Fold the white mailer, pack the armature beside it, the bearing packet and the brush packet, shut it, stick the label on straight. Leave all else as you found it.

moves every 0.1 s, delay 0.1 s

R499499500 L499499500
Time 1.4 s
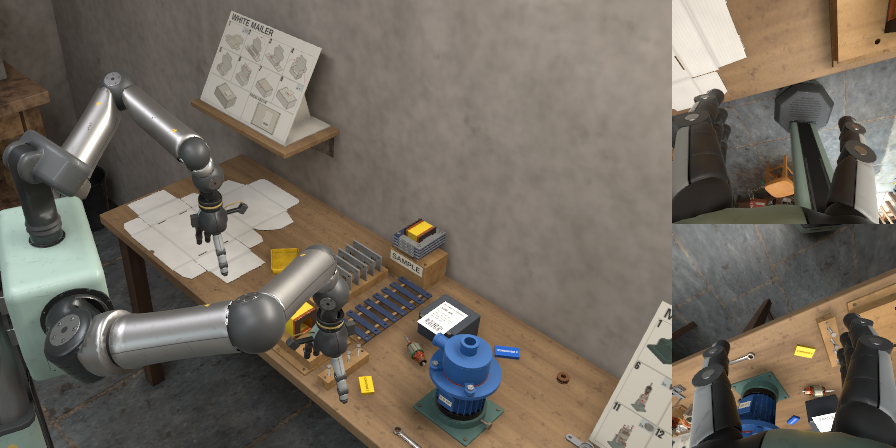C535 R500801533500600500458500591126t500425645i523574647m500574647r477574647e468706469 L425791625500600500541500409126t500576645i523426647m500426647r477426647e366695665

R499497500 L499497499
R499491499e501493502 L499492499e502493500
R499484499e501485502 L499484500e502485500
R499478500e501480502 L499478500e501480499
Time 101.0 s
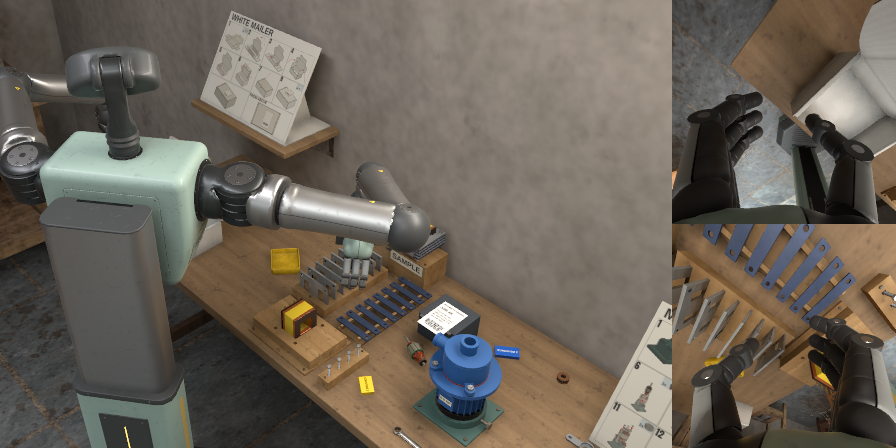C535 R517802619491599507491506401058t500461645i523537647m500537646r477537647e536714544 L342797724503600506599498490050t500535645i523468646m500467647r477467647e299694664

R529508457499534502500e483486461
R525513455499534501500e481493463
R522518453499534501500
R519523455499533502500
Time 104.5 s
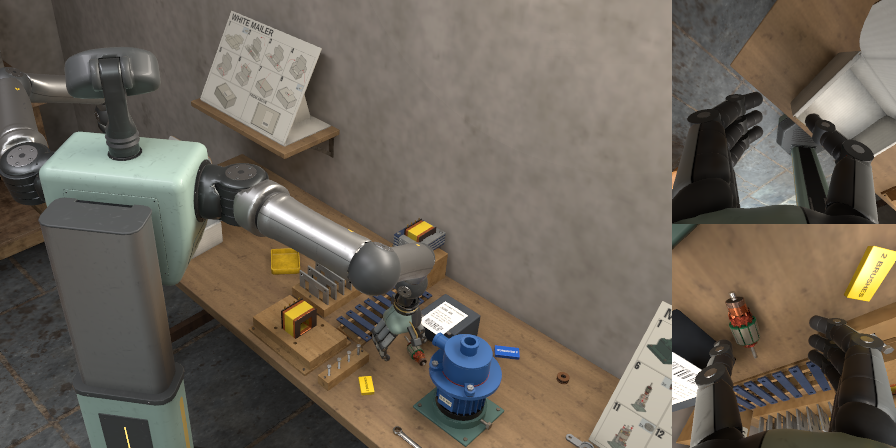C535 R543825579494599513407499464092t500427646i523537647m500537646r477537647e520712513 L342797724503600507599498490050t500535645i523468646m500467647r477467647e300694664

R504517501e507508510
R501513500e504507506
R500507499e502504503
hold
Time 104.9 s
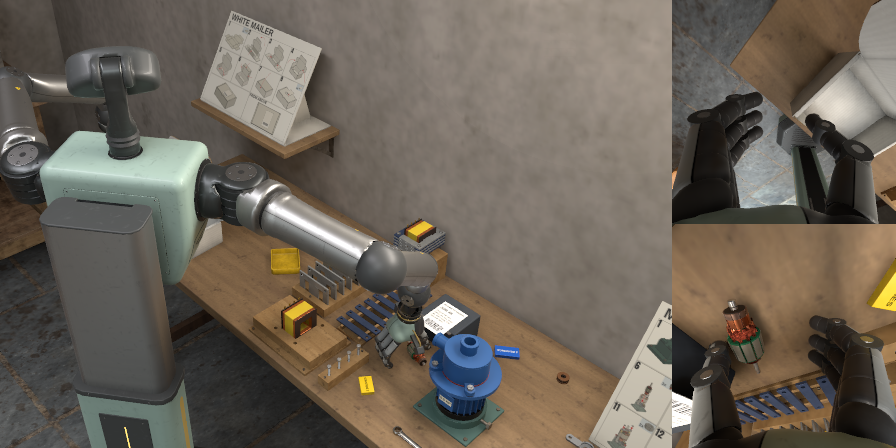C535 R545833580494599513407499463097t500422644i523537647m500537646r477537647e523715517 L342797724503600507599498490050t500535645i523468646m500467647r477467647e300694664

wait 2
R499499500t500504501
Rt500508502
Rt500514504
Rt500516504
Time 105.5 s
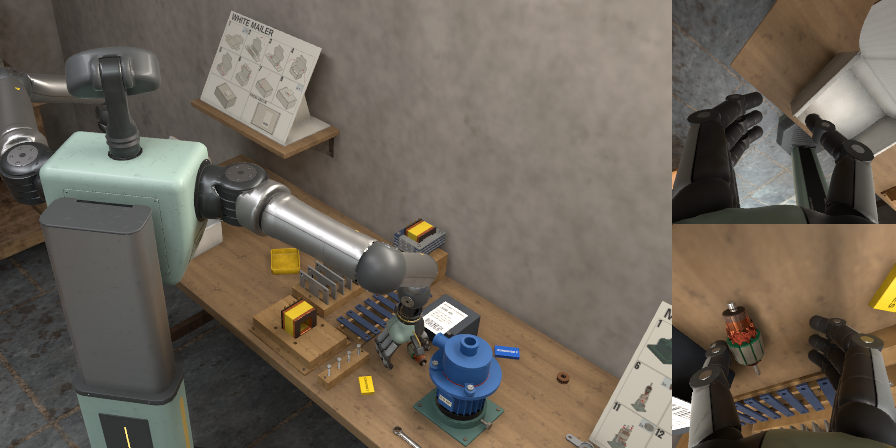C535 R545833580494599513407500463094t500425645i523537647m500537646r477537647e523715517 L342797724503600507599498490050t500535645i523468646m500467647r477467647e300694664

Rt500517503
Rt500516502
Rt500513500
Rt500512499
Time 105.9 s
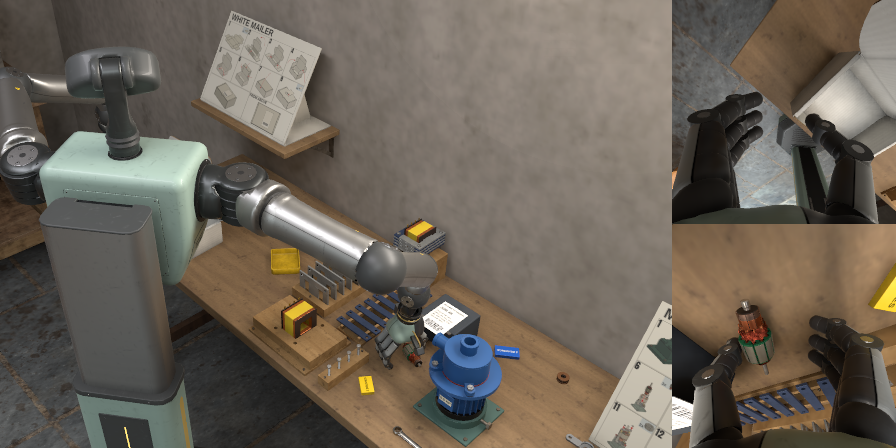C535 R545833580494599513407500463077t500442649i523537647m500537646r477537647e523715517 L342797724503600507599498490050t500535645i523468646m500467647r477467647e300694664

Rt500511498
Rt500511498
Rt500511497
Rt500510497
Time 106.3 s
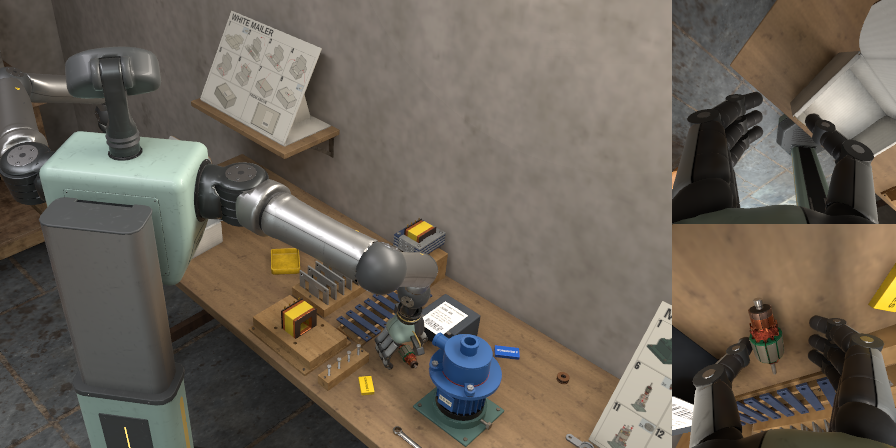C535 R545833580494599513407500463063t500456647i523537647m500537646r477537647e523715517 L342797724503600507599498490050t500535645i523468646m500467647r477467647e300694664

Rt500506498
hold
hold
hold
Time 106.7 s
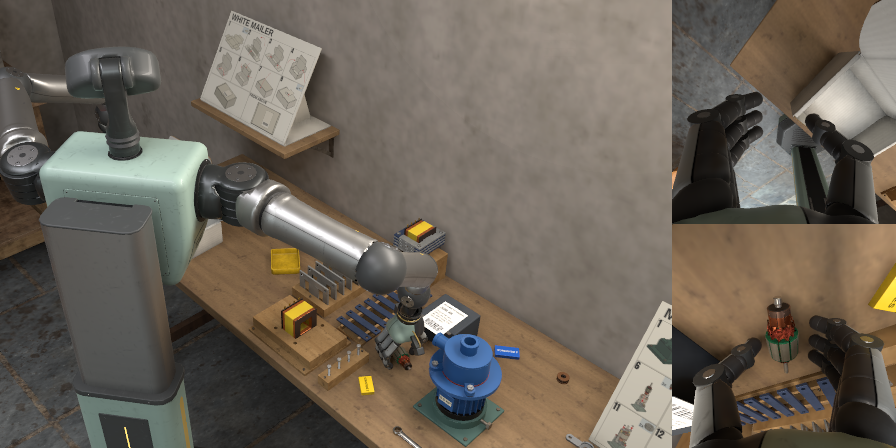C535 R545833580494599513407500463055t500464645i523537647m500537646r477537647e523715517 L342797724503600507599498490050t500535645i523468646m500467647r477467647e300694664

hold
hold
hold
hold
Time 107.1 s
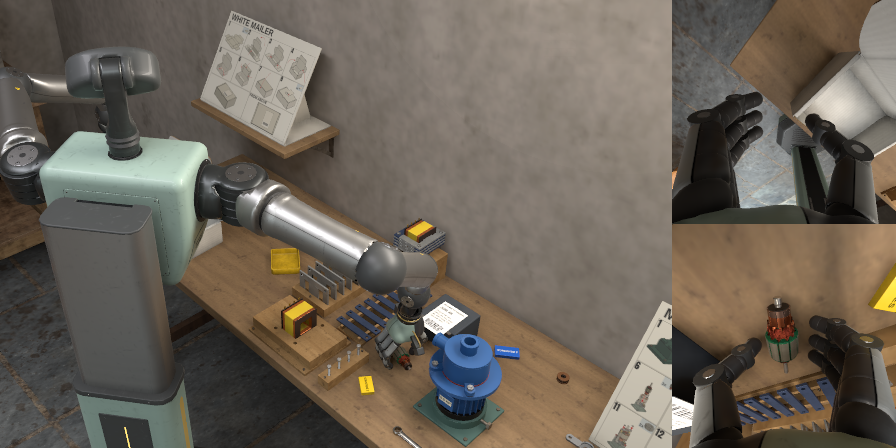C535 R545833580494599513407500463055t500464645i523537647m500537646r477537647e523715517 L342797724503600507599498490050t500535645i523468646m500467647r477467647e300694664

hold
hold
hold
hold
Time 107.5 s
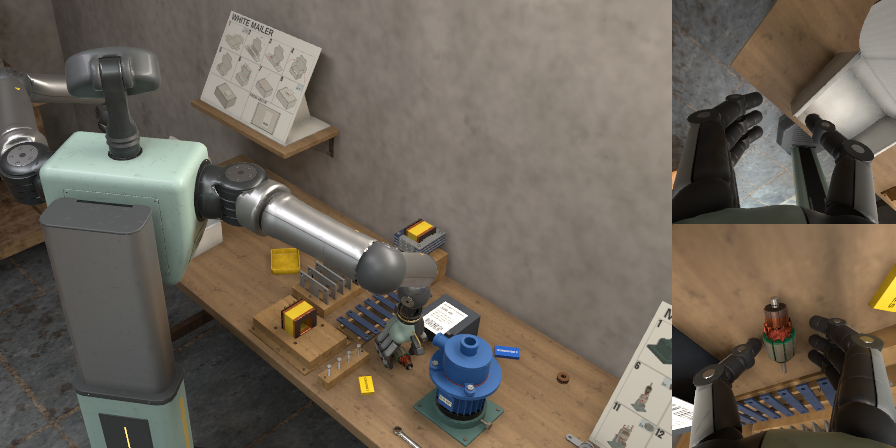C535 R545833580494599513407500463055t500464645i523537647m500537646r477537647e523715517 L342797724503600507599498490050t500535645i523468646m500467647r477467647e300694664

hold
hold
hold
hold
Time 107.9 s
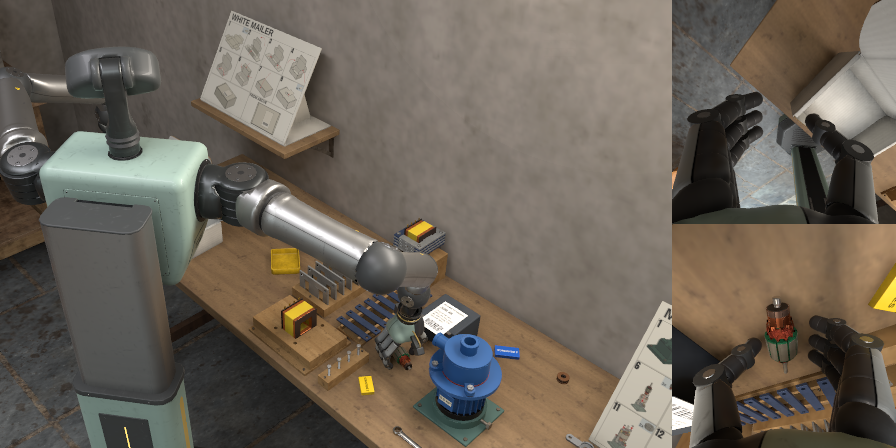C535 R545833580494599513407500463055t500464645i523537647m500537646r477537647e523715517 L342797724503600507599498490050t500535645i523468646m500467647r477467647e300694664

hold
R499500499t500502500i500498500m500498500r500498500
R499501499t500506500i500494500m500495500r500494500
Rt500509500i500491500m500491500r500491500
Rt500511500i500489500m500489500r500489500
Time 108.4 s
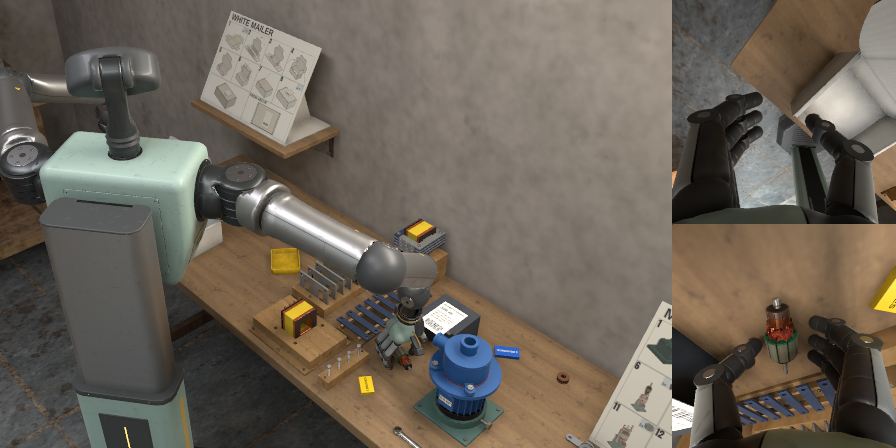C535 R545834580494599513407500463052t500466645i523535647m500535646r477535647e523716518 L342797724503600507599498490050t500535645i523468646m500467647r477467647e300694664

Rt500512500i500488500m500488500r500488500
Rt500505500i500489500m500489500r500494500
Rt500498500i500494500m500495500r500494500
Rt500502499i500500499m500499499r500499499
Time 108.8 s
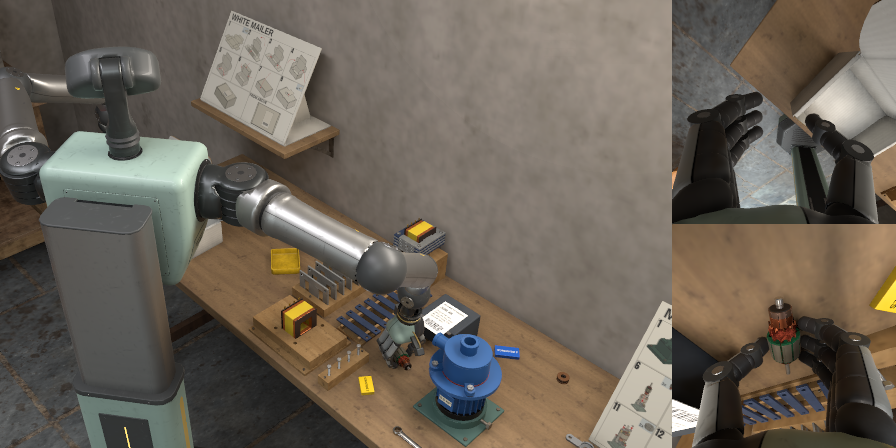C535 R545834580494599513407500463032t500475645i523523647m500525647r477523647e523716518 L342797724503600507599498490050t500535645i523468646m500467647r477467647e300694664

Rt500509497i500500499m500497498r500496498
Rt500516495i500496498m500495498r500495498
Rt500518494i500493498m500492498r500493498
R499498500t500515495m500490498
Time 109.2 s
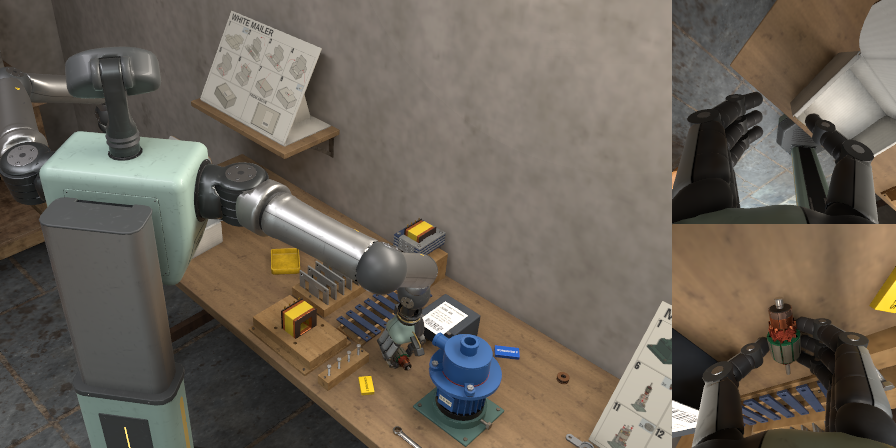C535 R545834580494599513407499463031t500477644i523522646m500525647r477520646e523716518 L342797724503600506599498490050t500535645i523468646m500467647r477467647e300694664

R498493499i500493498
R497486499t500513496m500488497
R496478498
R495471498e491493488
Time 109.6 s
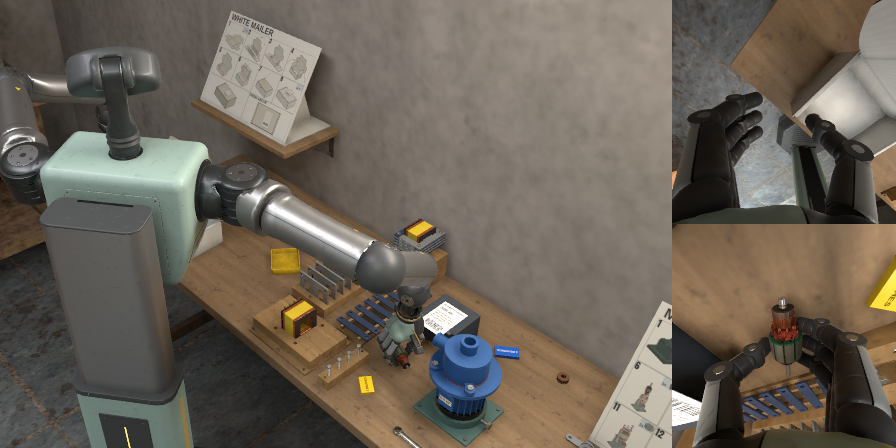C535 R545831580494599514407500463030t500478644i523520646m500526647r477520646e522715517 L343797724503600506599498490050t500535645i523468646m500467647r477467647e300694664

R495471498
R495474498
R497484498
hold
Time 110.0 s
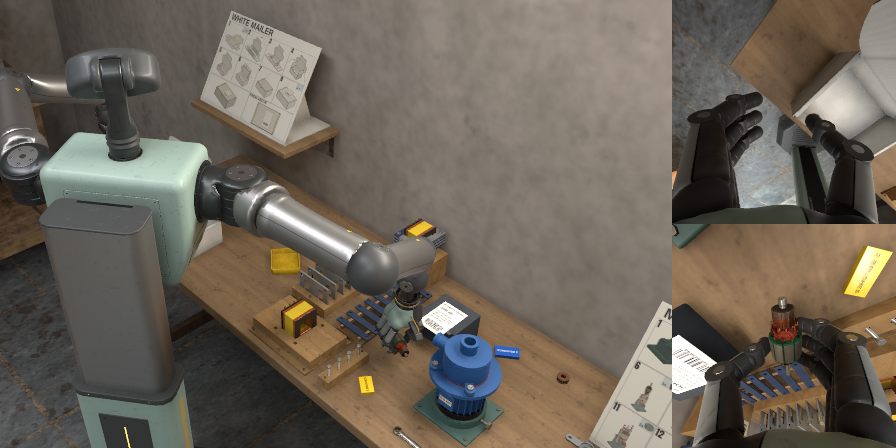C535 R543820579494599514407500463030t500478644i523520646m500525647r477520646e518711512 L342797724503600507599498490050t500535645i523468646m500467647r477467647e299695664

hold
R499499500
hold
hold
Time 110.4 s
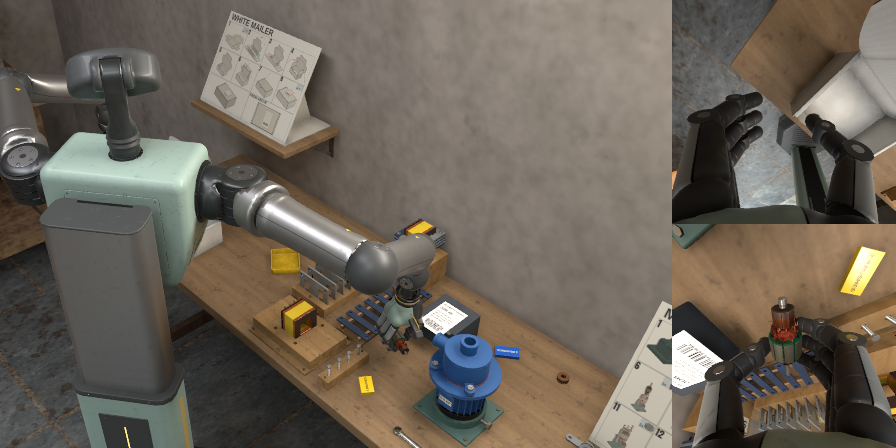C535 R543819579494599513407499463030t500478644i523520646m500525647r477520646e518710511 L343797724503600506599498490050t500535645i523468646m500467647r477467647e300695664

hold
R498498500
hold
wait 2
R491492512499500501500
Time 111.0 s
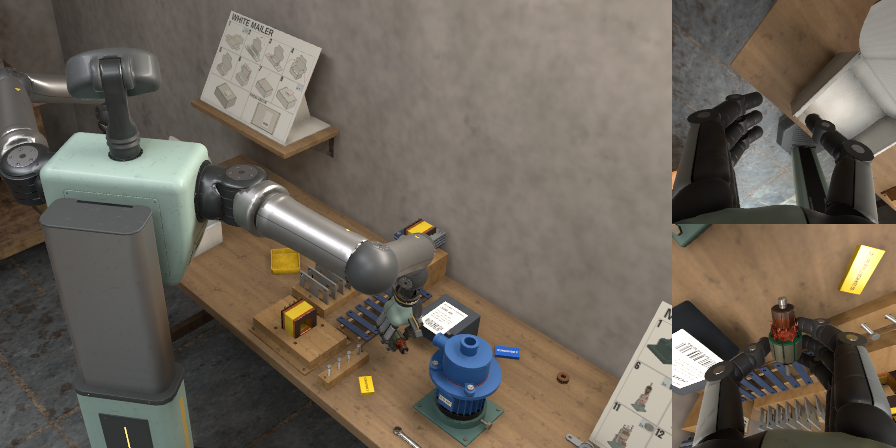C535 R542819579494599513407500463030t500478644i523520646m500525647r477520646e518710511 L342797724503600507599498490050t500535645i523468646m500467647r477467647e299695664

R482485526498500502500
R475480538498500503500e519503524
R471478544497500505500e522504530
R470476546497500505500e525503538
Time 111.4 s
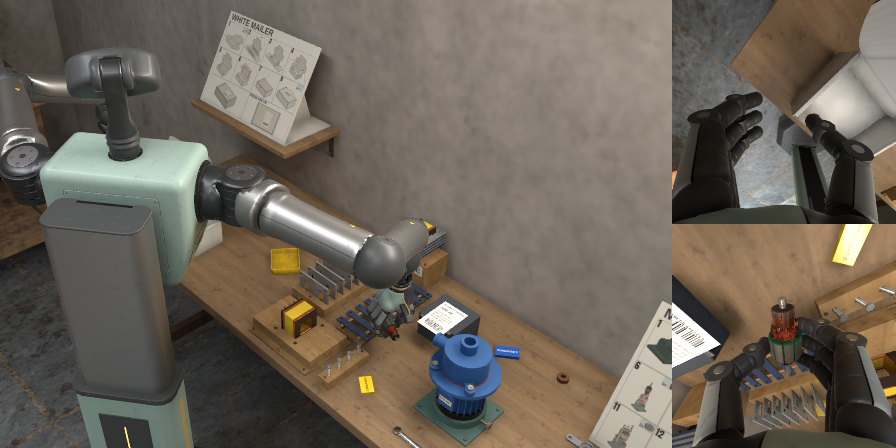C535 R536814589491599511407496463030t500478644i523520646m500525647r477519646e523711517 L342797724503600506599498490050t500535645i523468646m500467647r477467647e300694664

R468475547497500505500e526495543
R466477546497501504500
R461481544496503504500
R458485542495505502500
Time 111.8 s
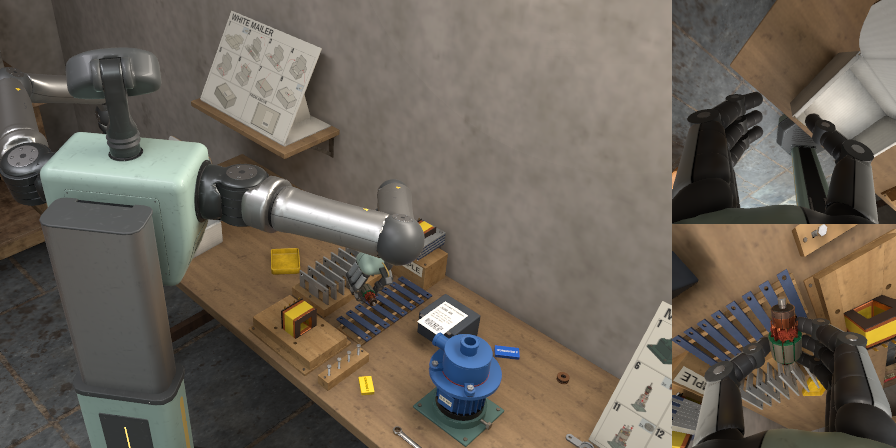C535 R521804610484599506407488464030t500478645i523520646m500525647r477519646e533710535 L342797724503600506599498490050t500535645i523468646m500467647r477467647e299695664

R453491537494507501500
R449496533493510500500
R445498532492512499500e507500576
R445500530491512498500e499497581
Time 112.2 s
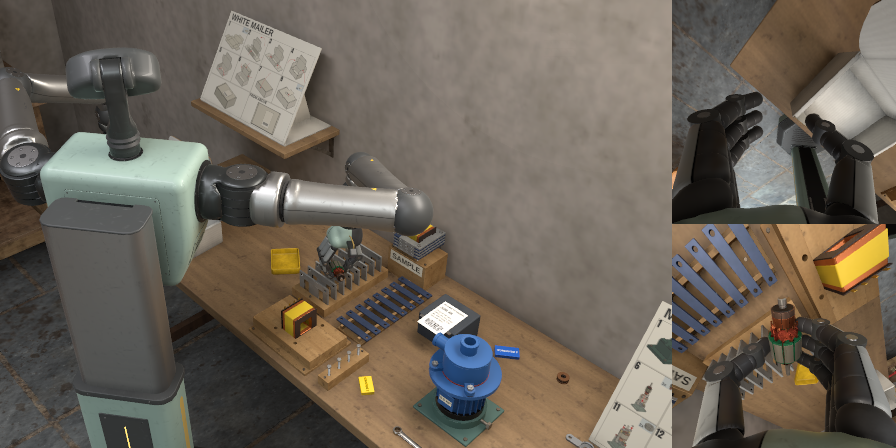C535 R501800627483599499404483476030t500478645i523520646m500525647r477519646e540711562 L342797724503600507599498490050t500535645i523468646m500467647r477467647e299695664

R444500531492512498500e490496584 Le502501501
R444500530492512497500e481491583
R443500530492512497500e471484584 Le502502501
R445499531492512497500e463483578
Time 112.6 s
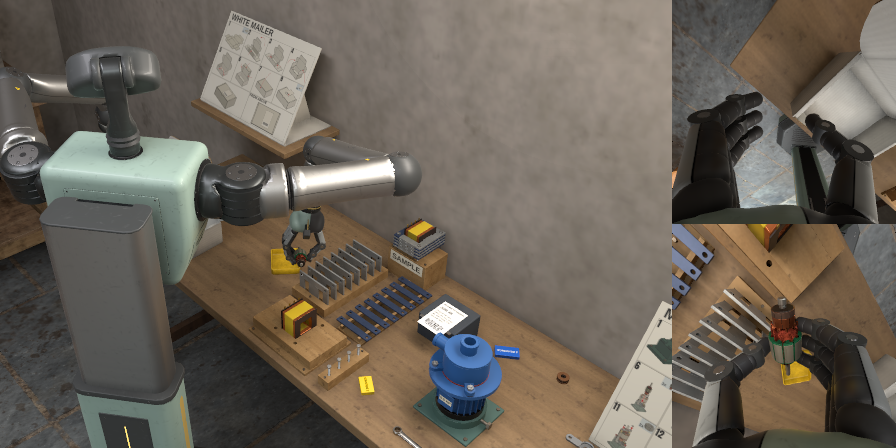C535 R476801639486598489401485495030t500478645i523520646m500525647r477519646e535708597 L342797724503600506599498490050t500535645i523468646m500467647r477467647e299694664

R445499531492512497500e456489571
R444500531493512496500e450491565
R443501531493512496500e446496558
R445500531493511496500e443502550
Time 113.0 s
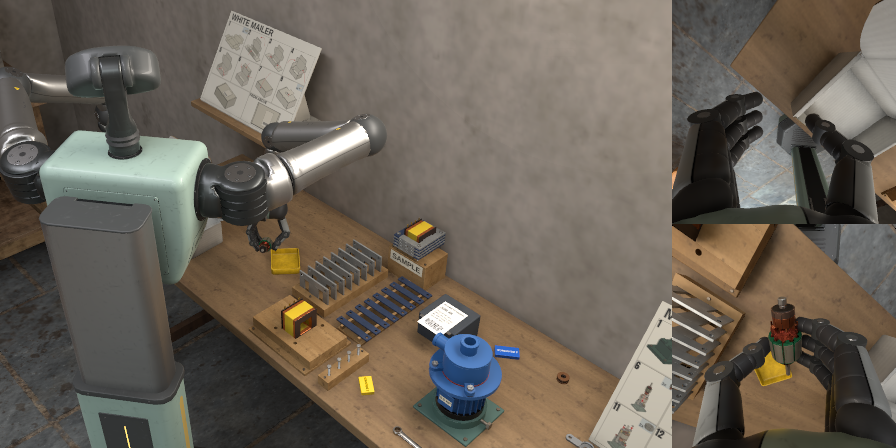C535 R452802653488597479402491515030t500478645i523520646m500525647r477519646e516703629 L342797724503600506599498490050t500535645i523468646m500467647r477467647e299694664

R447500530494511496500
R447501533498512497500
R449503534502512497500
R454504536507512497500
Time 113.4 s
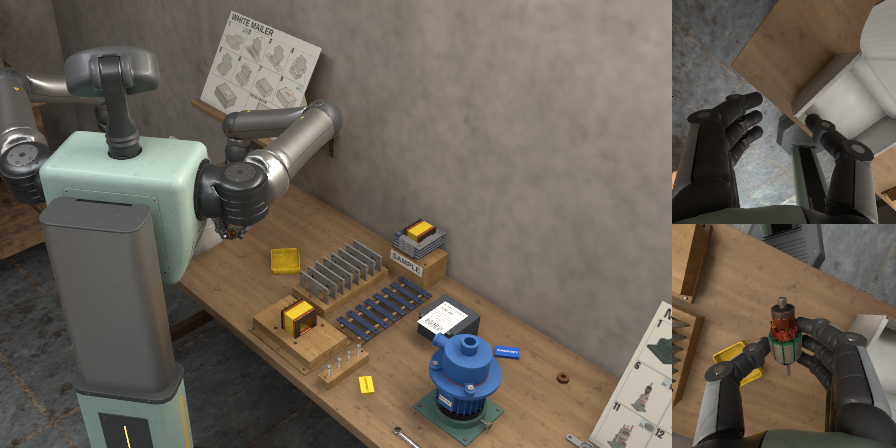C535 R427802667490596473406499533030t500478645i523520646m500525647r477519646e491705647 L342797724503600507599498490050t500535645i523468646m500467647r477467647e299694664

R455505540512513496500
R458506541514513496500
R457506543516512497500
R457506543517512497500
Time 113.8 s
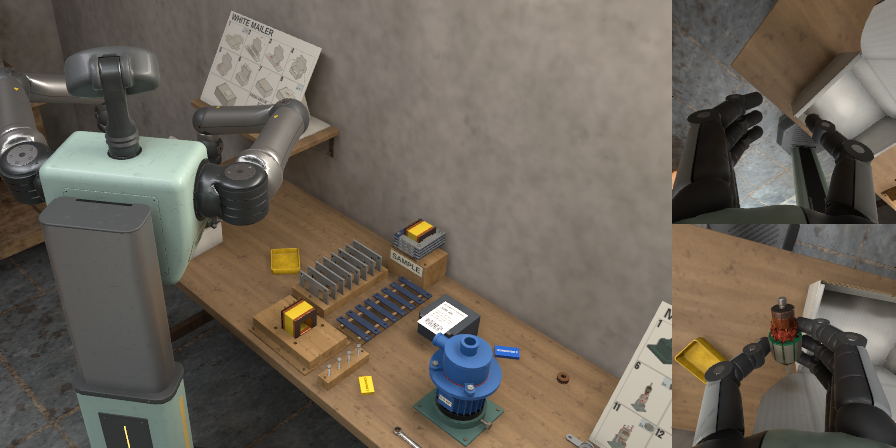C535 R407805684492599488413499550030t500478645i523520646m500525647r477519646e471708654 L342797724503600507599498490050t500535645i523468646m500467647r477467647e299694664

R459507542516512496500
R463513538515511496500
R469520532513509497500
R480529522509506498500
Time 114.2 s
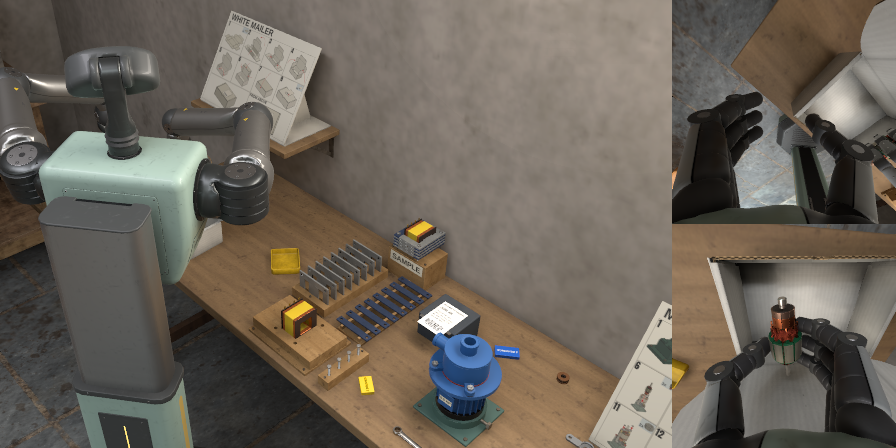C535 R388810703497599511423491564030t500478645i523520646m500525647r477519646e447713656 L342797724503600507599498490050t500535645i523468646m500467647r477467647e299694664

R489536513506504499500e467524492
R497537506504502500500
R501533501
R503526499
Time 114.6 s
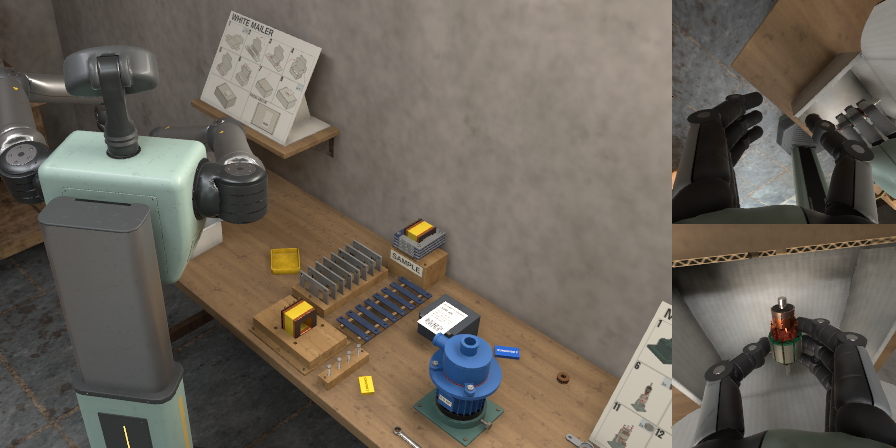C535 R380825710499598519428486568030t500478645i523520646m500525647r477519646e433722653 L342797724503600507599498490050t500535645i523468646m500467647r477467647e299694664

R503516499
R502507498
Rt500514495m500491498
hold
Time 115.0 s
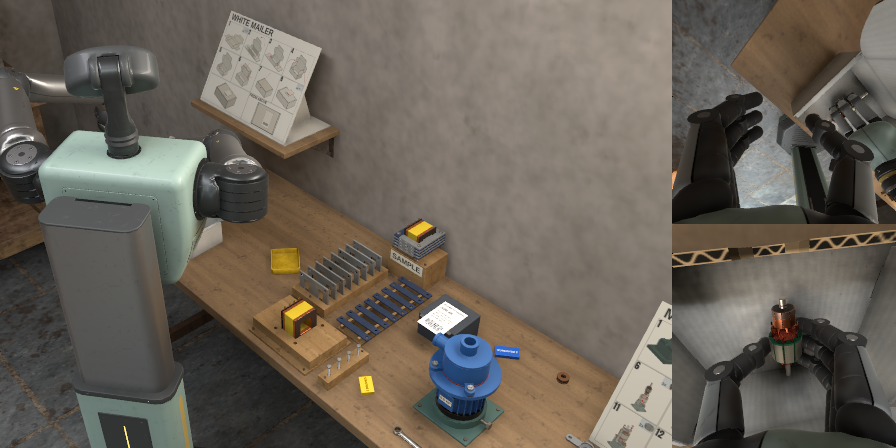C535 R381833710499598520428486568030t500478644i523520646m500525647r477519646e430728651 L342797724503600507599498490050t500535645i523468646m500467647r477467647e299694664

hold
Rt500507498i500497499m500495499r500497499
Rt500499500i500499500m500499500r500499500
Ri500501500m500501500r500501500
Rt500499500
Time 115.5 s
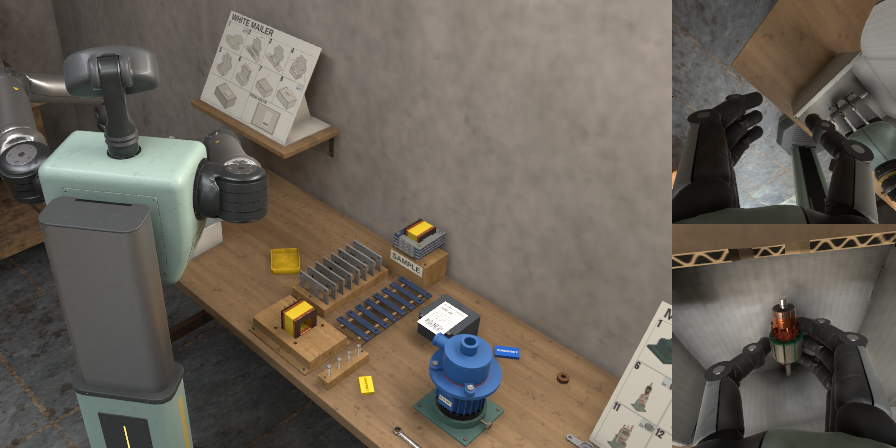C535 R381833710499598520428486568031t500478644i523521646m500527647r477520646e430728651 L342797724503600506599498490050t500535645i523468646m500467647r477467647e299694664

Rt500499501i500501500m500501500r500501500
R502499498t500498501r500501500
R502494498t500493500i500505499m500504499r500505499
R502487498t500487500i500510500m500508499r500511500
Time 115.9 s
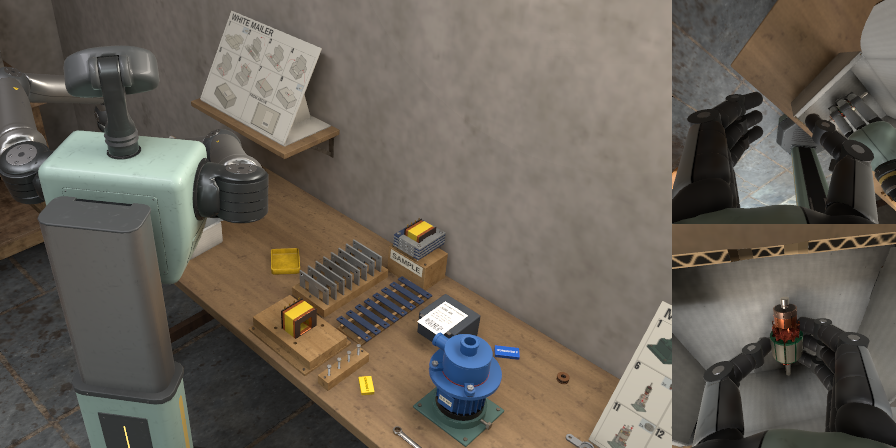C535 R380833710499598520428486568033t500477644i523523646m500528647r477522646e430728651 L342797724503600506599498490050t500535645i523468646m500467647r477467647e299694664

R502478499t500486500i500512500m500508499r500511500
R502472499t500492501i500508501m500504500
R502465499t500497500i500503500m500499500
R501461498m500498500
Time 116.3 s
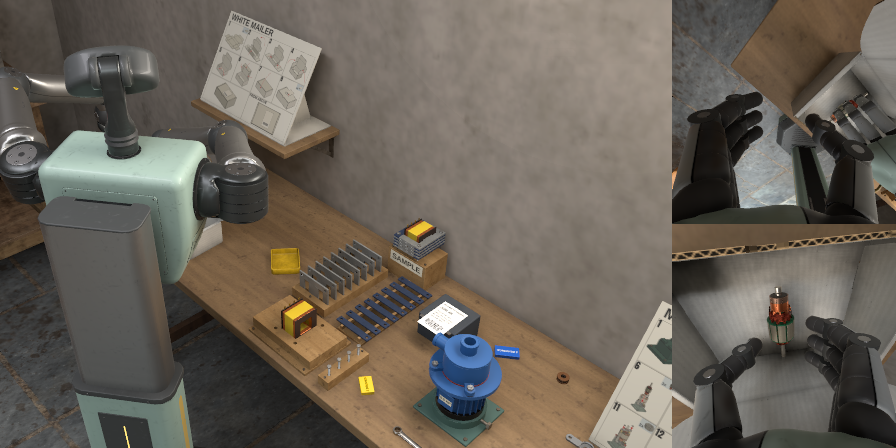C535 R381825710499598520428485568053t500465645i523533646m500535647r477532646e434723653 L342797724503600506599498490050t500535645i523468646m500467647r477467647e299694664

R501463498r500500501
R500470498
R501482499
hold
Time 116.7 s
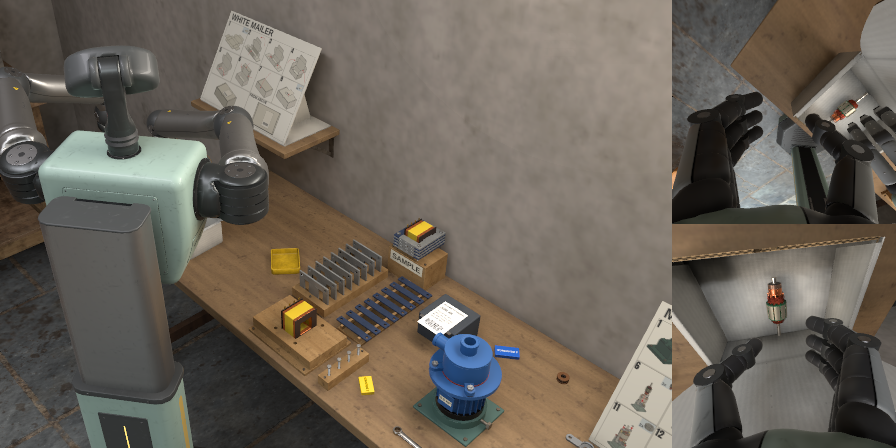C535 R381810710499598520428485568051t500465645i523533646m500534647r477533647e438714655 L342797724503600506599498490050t500535645i523468646m500467647r477467647e299694664

hold
hold
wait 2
R502499497
R503499497
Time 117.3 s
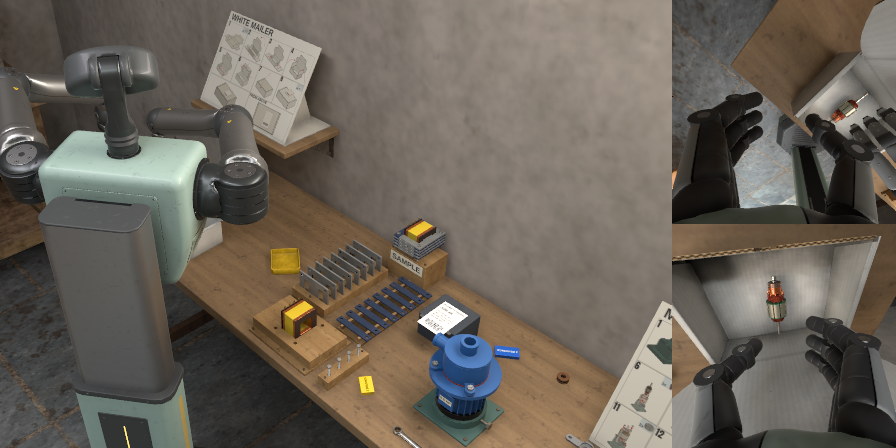C535 R381808710499598520428486568051t500465645i523533646m500534647r477533647e438713655 L342797724503600506599498490050t500535645i523468646m500467647r477467647e299694664

hold
hold
R503499496i500501500r500501499
R512496486500502500500t500499500m500501500
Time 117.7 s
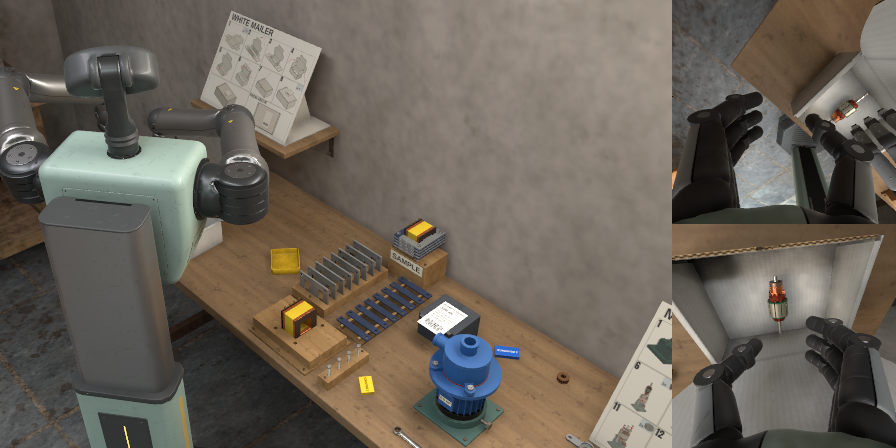C535 R381808709499598520428486568051t500465645i523533646m500534647r477533647e439713655 L342797724503600506599498490050t500535645i523468646m500467647r477467647e299694664

R524492475500504501500r500501500
R535489466499506501500
R541487460498507501500e552489498
R544487458498507501500e550481495 Le502502501
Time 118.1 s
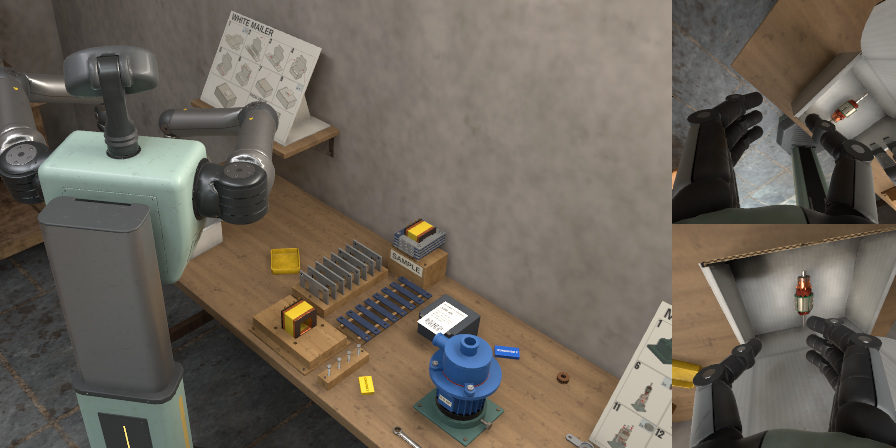C535 R393805698500598519433485573052t500465645i523534646m500534647r477534647e454711656 L342797724503600506599498490050t500535645i523468646m500467647r477467647e299694664

R545489458498507501500e551484491
R547491459498507501500e550480487
R550493460497507501500e547481484
R553495462497507501500e551490479
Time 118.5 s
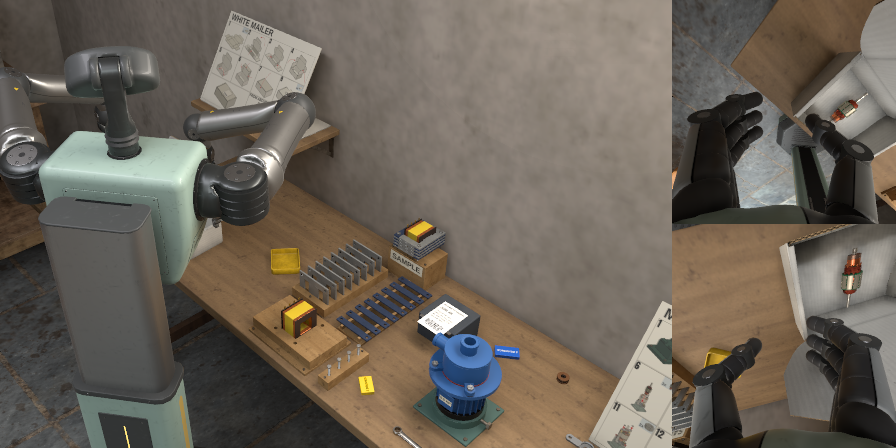C535 R414800681500598518441485579052t500465645i523534646m500534647r477534647e477703652 L342797724503600506599498490050t500535645i523468646m500467647r477467647e299694664

R554496464498507501500e551496475
R555498464498507501500e553497469
R553497465498507501500
R552496464498506501500
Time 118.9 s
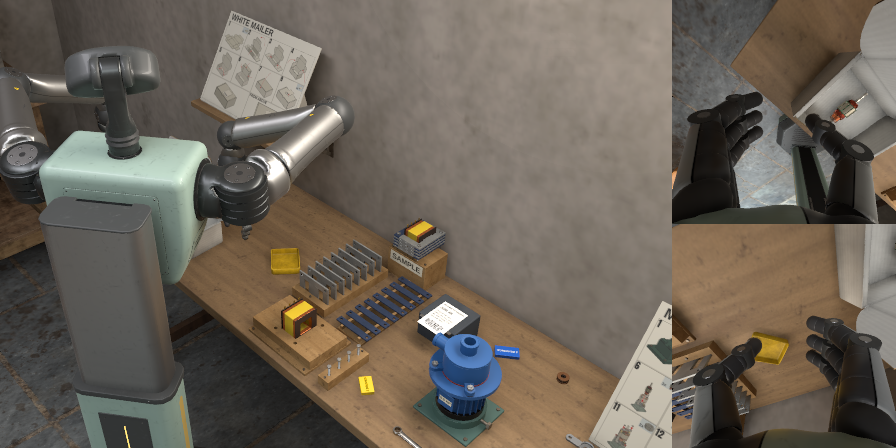C535 R437799665499599515450486586052t500464645i523534646m500534647r477534647e501699641 L342797724503600506599498490050t500535645i523468646m500467647r477467647e299694664

R552496464498506500500
R553497464497507500500e545500448
R553497465497507501500e541501441
R554498466498507501500e537506434
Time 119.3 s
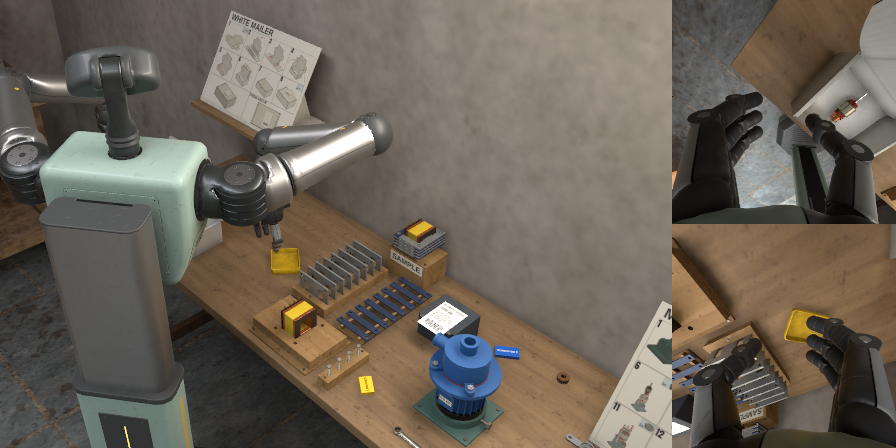C535 R461798651499599512459488591052t500464645i523534646m500534647r477534647e522700620 L342797724503600506599498490050t500535645i523468646m500467647r477467647e299694664

R554498467498507500500e532508430
R556499469498507500500
R556500471498507500500
R556501472498507500500
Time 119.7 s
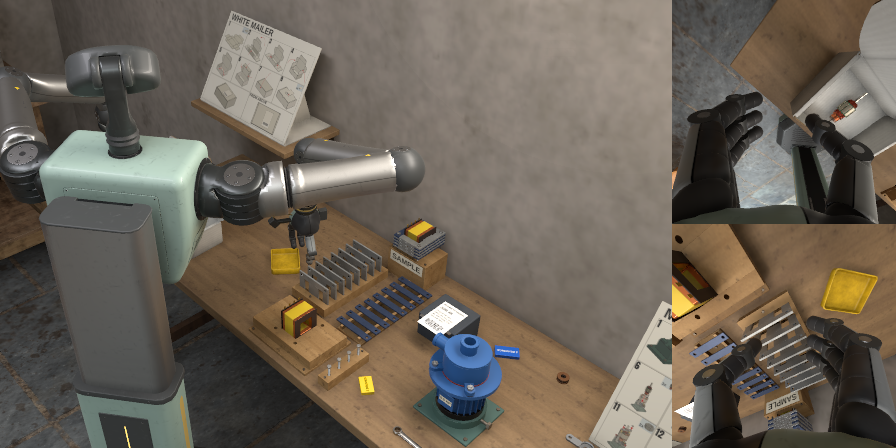C535 R486797637499599510469490595052t500464645i523534646m500534647r477534647e538704588 L342797724503600506599498490050t500535645i523468646m500467647r477467647e299694664

R557500473499507500500
R557500473499507500500
R555500473498507500500
R556501473498507500500
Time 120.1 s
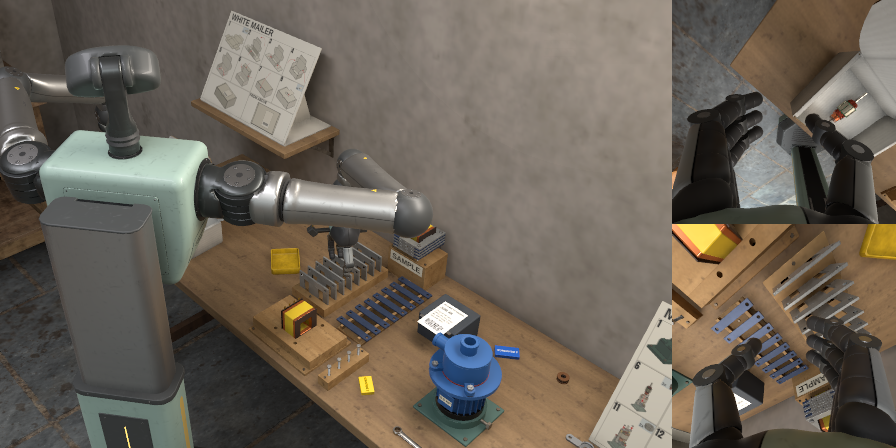C535 R511798626499600508479492597052t500464645i523534646m500534647r477534647e539711557 L342797724503600507599498490050t500535645i523468646m500467647r477467647e299694664

R557501473498507500500e492496467
R558501472498507500500e494484475
R557501473498507499500e495479484 Le502502501
R557501475499507499500e496481491
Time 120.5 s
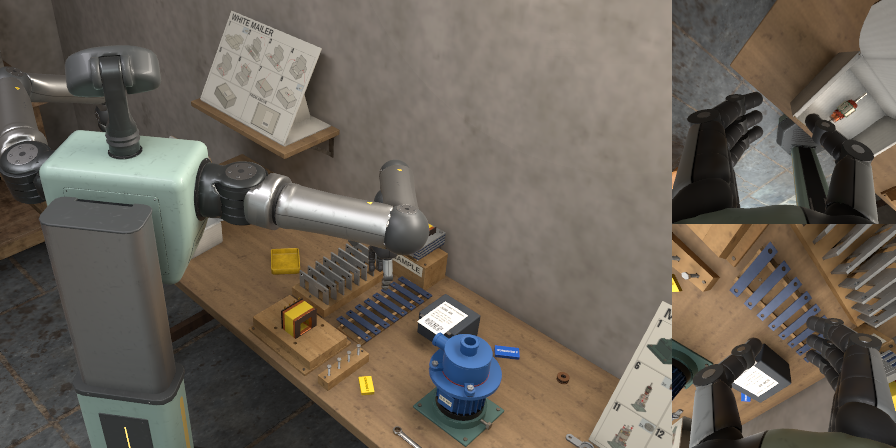C535 R537799614499600506490494599052t500464645i523534646m500534647r477534647e535710541 L342797724503600506599498490050t500535645i523468646m500467647r477467647e299694664

R556502476499507499500e498483498
R556505476498507499500e501489504 Le502499501
R556507477498506499500e504498510
R557507478499507499500e505501513
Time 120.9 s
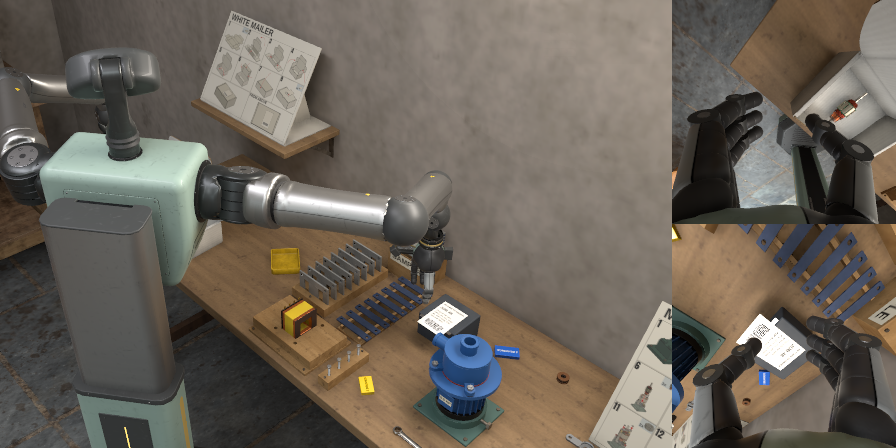C535 R563801604499600503500497600052t500464645i523534646m500534647r477534647e534703539 L342796724503600507599498490050t500535645i523468646m500467647r477467647e299695664

R556508477499507500500e507507518
R557508477499507499500
R556508478498507499500
R548513480498505499500
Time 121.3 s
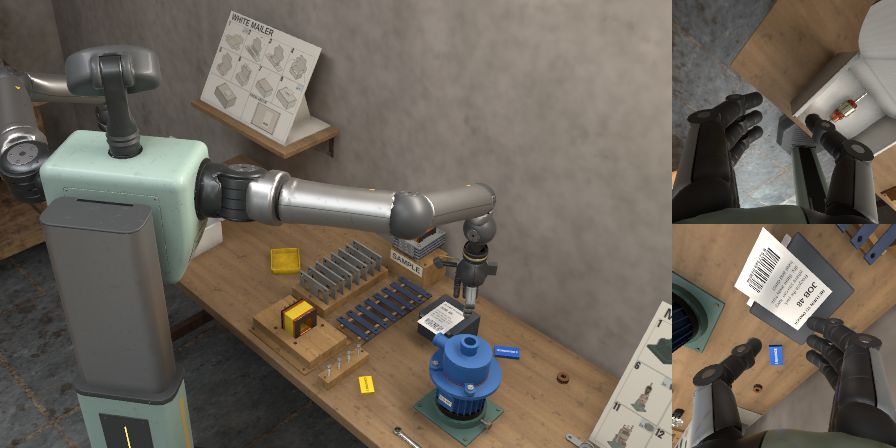C535 R589805595499600502511498599052t500464645i523534646m500534647r477534647e537705547 L343797724503600507599498490050t500535645i523468646m500467647r477467647e300694664

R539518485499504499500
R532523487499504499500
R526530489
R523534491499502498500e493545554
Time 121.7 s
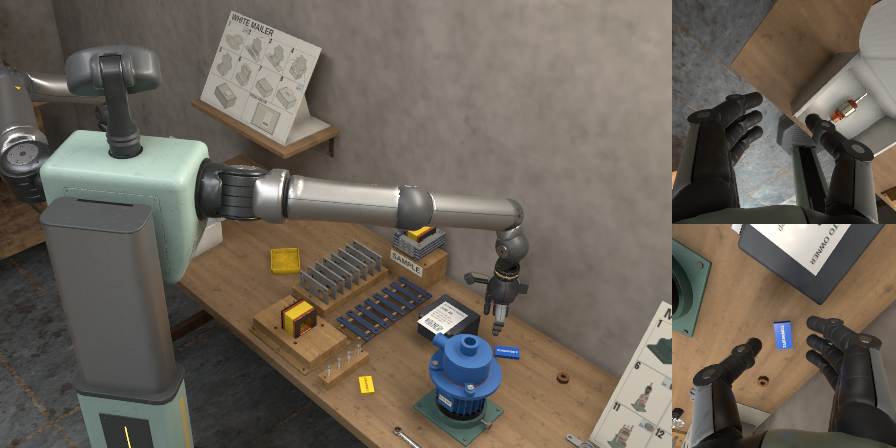C535 R606814589498600501517500599052t500464645i523534646m500534647r477534647e540713565 L342797724503600507599498490050t500535645i523468646m500467647r477467647e299694664

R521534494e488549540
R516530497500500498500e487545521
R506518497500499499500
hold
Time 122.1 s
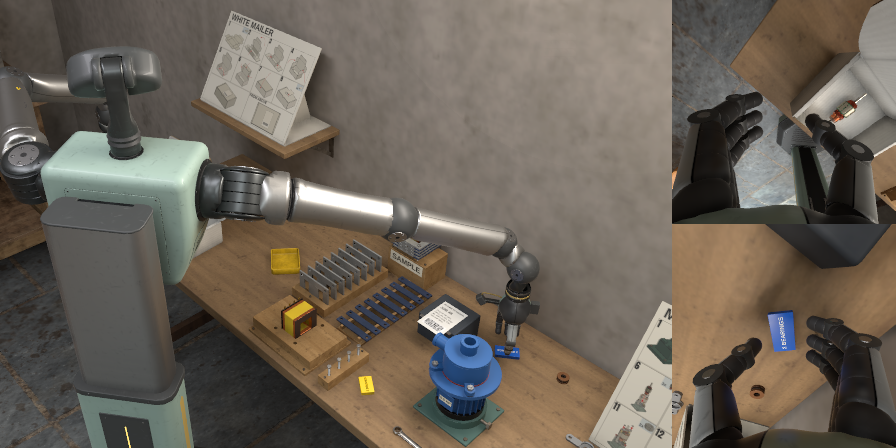C535 R613829587499600500517501598052t500464645i523534646m500534647r477534647e535733582 L343797724503600507599498490050t500535645i523468646m500467647r477467647e299694664

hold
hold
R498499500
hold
